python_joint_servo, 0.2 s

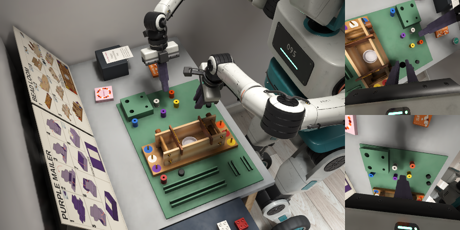R joints 105 55 -115 97 -66 66 -60, 472 -234 99, -2 32 -95, -100 -6 0, 0. L joints 107 7 -107 102 -83 55 -98, 392 -104 126, 10 -31 -95, -21 -94 28, 21. Torso joints 324. Base. Camera 758 681 1114, -20 -60 -78, -95 32 0
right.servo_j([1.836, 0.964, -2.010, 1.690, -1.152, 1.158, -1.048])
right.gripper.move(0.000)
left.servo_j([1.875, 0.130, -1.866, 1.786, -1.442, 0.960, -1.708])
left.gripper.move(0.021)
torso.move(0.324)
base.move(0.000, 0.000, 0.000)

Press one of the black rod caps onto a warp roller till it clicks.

right.servo_j([1.837, 0.963, -2.010, 1.690, -1.152, 1.158, -1.047])
left.servo_j([1.863, 0.221, -1.798, 1.770, -1.288, 1.005, -1.672])
left.gripper.move(0.009)
